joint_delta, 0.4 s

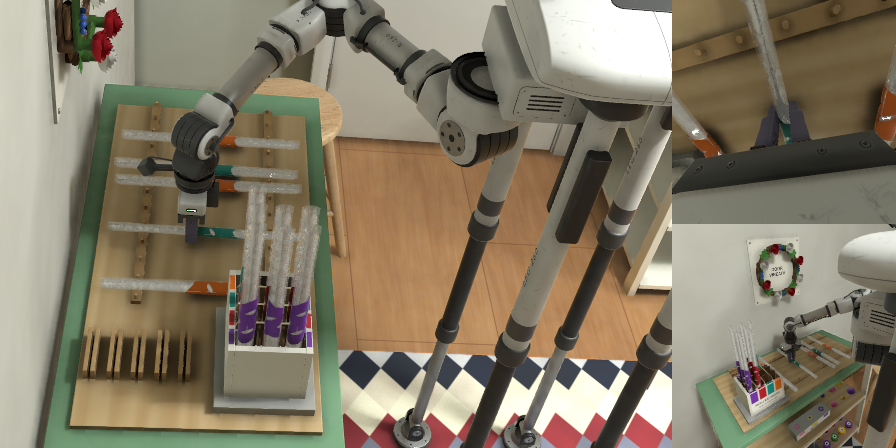R joints 58 97 -108 111 -90 70 53, 695 -43 32, 0 0 -100, -2 -100 0, 15. Torso joints 643. Base. Camera 688 1304 1366, -13 -71 -69, -99 6 13

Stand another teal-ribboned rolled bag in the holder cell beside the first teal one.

R546531563554531492471497 B500500500
